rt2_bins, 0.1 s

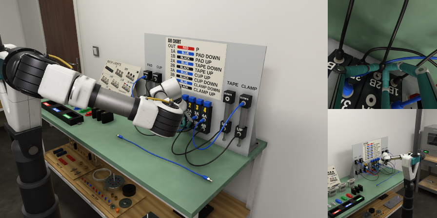R 716 -204 82, 51 9 -86, -2 100 9, 9, tips 0 -13 199, 10 6 198, 2 8 196. Base. Camera -223 -933 668, 67 63 -38, 69 -72 1

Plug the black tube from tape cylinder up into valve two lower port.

0 126 128 128 128 128 128 223 128 128 128 128 128 128 128 128 128 128 128 128
